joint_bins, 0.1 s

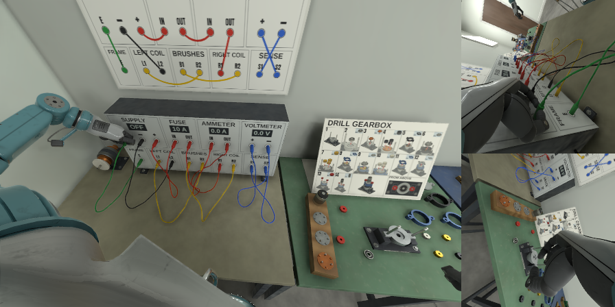R joints -8 30 25 129 52 -83 -52, 375 -372 163, 30 -26 -92, 66 75 0, 11, tips 18 28 106, 17 66 108, 6 43 74. L joints -27 69 37 73 114 -74 -114, 351 612 183, 42 15 -89, -35 94 0, 2, tips 19 -34 107, 19 -57 107, 7 -45 64. Torso joints 407. Base. Head 29 46. Camera 108 38 626, 61 33 -72, 48 -88 0

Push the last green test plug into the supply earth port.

128 128 128 128 128 128 128 30 128 128 128 128 128 128 128 128 128 133 131 121 124 131 127 124 0 128 128 128 128 128 128 128 128 128 128 128 128 128 128 128
